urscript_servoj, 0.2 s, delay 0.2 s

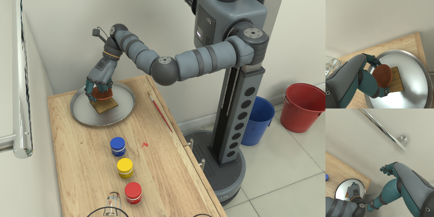R joints 137 3 -80 44 -91 104 -138, 473 -14 1259, 0 0 -100, 100 0 0, 96, tips 15 -12 123, 21 106 124, 4 106 125, -13 107 122, -28 104 102. L joints 86 5 -91 84 51 -101 106, 500 -19 867, 0 0 -100, -87 -50 0, 64, tips 15 -7 124, 24 -86 125, 6 -86 125, -10 -42 56, -22 -42 51. Torso joints 648. Camera 566 765 1554, -25 -65 -71, -94 35 1
servoj([2.3838, 0.0517, -1.3916, 0.7750, -1.5892, 1.8207, -2.4039]) # right
rq_move(0) # right
set_thumb([0.015, -0.012, 0.123]) # right
set_index([0.021, 0.106, 0.124]) # right
set_middle([0.004, 0.106, 0.125]) # right
set_ring([-0.013, 0.107, 0.122]) # right
set_little([-0.028, 0.104, 0.102]) # right
servoj([1.5071, 0.0834, -1.5801, 1.4638, 0.8890, -1.7555, 1.8515]) # left
rq_move(86) # left
set_thumb([0.015, -0.007, 0.124]) # left
set_index([0.024, -0.086, 0.125]) # left
set_middle([0.006, -0.086, 0.125]) # left
set_ring([-0.010, -0.042, 0.056]) # left
set_little([-0.022, -0.042, 0.051]) # left
set_torso([0.648])

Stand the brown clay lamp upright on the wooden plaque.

servoj([1.4650, 0.0766, -1.6040, 1.4555, 0.8537, -1.7311, 1.8720]) # left
rq_move(125) # left
set_thumb([0.016, -0.022, 0.123]) # left
set_index([0.023, -0.078, 0.125]) # left
set_middle([0.006, -0.079, 0.124]) # left
